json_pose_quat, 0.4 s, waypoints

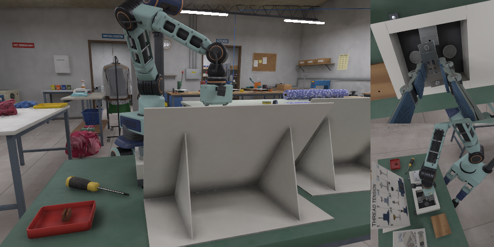R 478 -53 115, 0 0 -100, -41 -91 0, 29. Base. Camera 960 -654 318, -71 68 -20, 69 72 0
{"arm": {"position": [0.478, -0.053, 0.115], "rotation": [0.001, 0.977, -0.212, -0.002], "gripper": 0.029}, "base": [0.000, 0.000, 0.000]}

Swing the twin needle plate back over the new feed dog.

{"arm": {"position": [0.482, -0.055, 0.110], "rotation": [0.002, 0.971, -0.240, 0.002], "gripper": 0.000}}
